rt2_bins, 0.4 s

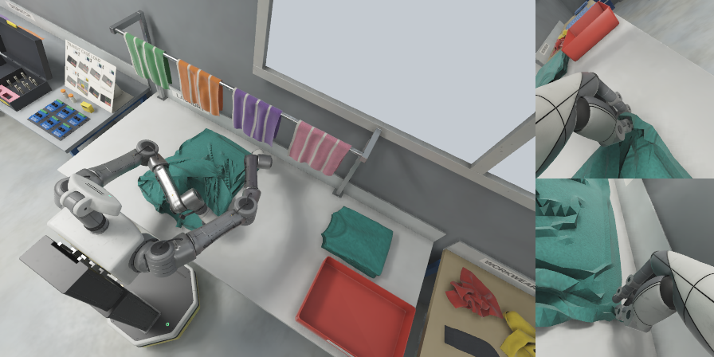R 878 -191 40, 26 -9 -96, 57 82 7, 0, tips 17 42 132, 28 59 137, 6 58 136, -11 58 132. L 376 -220 52, 0 -1 -100, 0 100 -1, 0, tips 19 -53 131, 26 -64 137, 6 -57 134, -11 -53 132. Base. Camera -33 -627 1461, 50 20 -84, 52 -85 11

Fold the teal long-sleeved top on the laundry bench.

0 115 134 130 143 161 88 216 128 125 129 127 133 128 128 133 128 128 133 128 128 128 128 128 128 128 255 127 128 128 128 128 128 128 128 128 128 128 128 128 128 128
